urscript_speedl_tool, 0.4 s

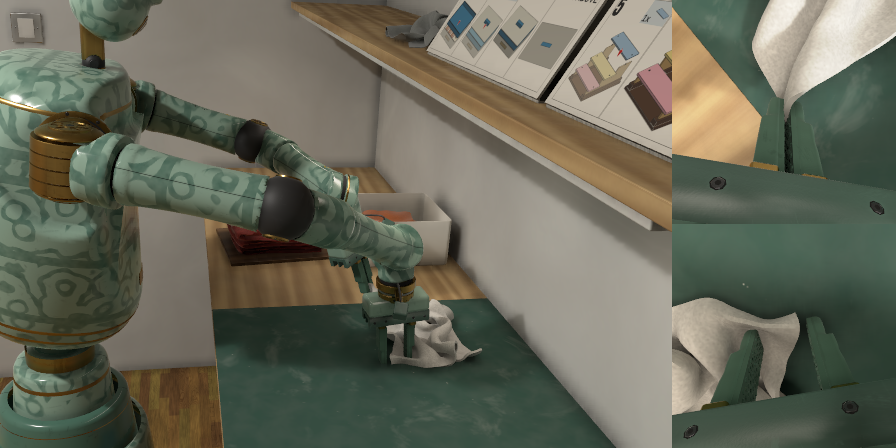R 144 678 1175, 7 100 2, -97 8 -25, 37. L 96 636 1367, 31 95 2, -64 23 -73, 3. Base. Camera 693, 2 35 94, 100 -5 0

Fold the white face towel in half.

speedl(in_tool([0.000, -0.009, -0.001, 0.03, 0.00, 0.00]), a=5) # right
rq_move(197) # right
speedl(in_tool([0.000, 0.000, 0.000, 0.00, 0.00, 0.00]), a=5) # left
rq_move(253) # left
set_base([0.000, 0.000, 0.000])
